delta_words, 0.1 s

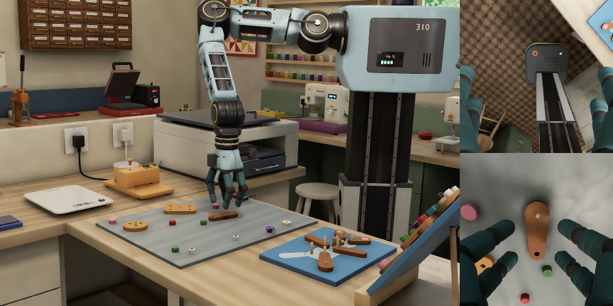R -3 398 1320, 0 100 0, 56 0 -83, 40, tips 19 -28 131, 19 28 131, -19 27 131, -19 -28 131. L 567 41 1172, 0 100 0, -100 0 3, 112, tips 19 66 131, 19 -66 131, -19 -66 131, -19 66 131. Base. Camera 455, 0 21 98, 100 -2 0

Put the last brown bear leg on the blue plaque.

R left 1 down 4 away 1 cw 1 open 1t500500500i500500500m500500500r500500500 B500500500
